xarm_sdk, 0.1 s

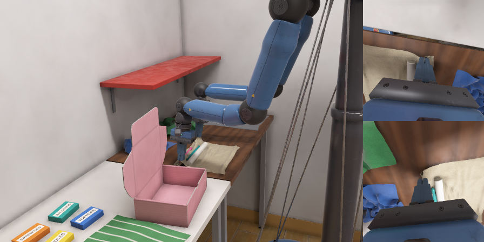R 531 -127 59, 9 0 -100, -100 -1 -9, 2. L 510 122 44, 7 11 -99, 100 0 7, 2. Base. Camera -91 1332 642, 42 -86 -31, -90 -42 -5
right.set_servo_cartesian([531.2, -127.3, 58.7, -174.7, 0.0, -89.7])
right.set_gripper_position(16)
left.set_servo_cartesian([510.1, 121.8, 44.2, 176.0, -6.1, 90.3])
left.set_gripper_position(15)
base.move(0.0, 0.0, 0.0)

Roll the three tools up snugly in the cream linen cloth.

right.set_servo_cartesian([531.4, -127.3, 60.3, -174.7, 0.0, -89.7])
right.set_gripper_position(0)
left.set_servo_cartesian([516.2, 123.6, 53.9, 175.5, -6.6, 90.8])
left.set_gripper_position(0)
base.move(0.1, 0.0, 0.0)
